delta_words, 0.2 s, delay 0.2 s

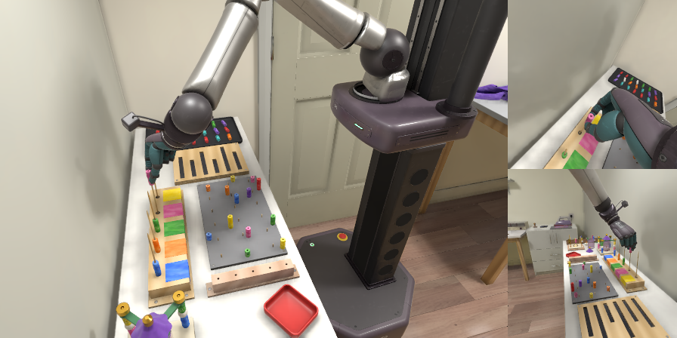R -248 464 615, -30 94 -17, -48 0 88, 1, tips 15 36 124, 16 59 125, 7 45 64, -10 42 58, -21 41 52. Base. Camera 611, -1 59 81, 100 1 0

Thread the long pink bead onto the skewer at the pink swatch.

R left 3 down 69 tipaway 0 close 1t501507498i501493498m500500500r500500500l500500500 B500500500
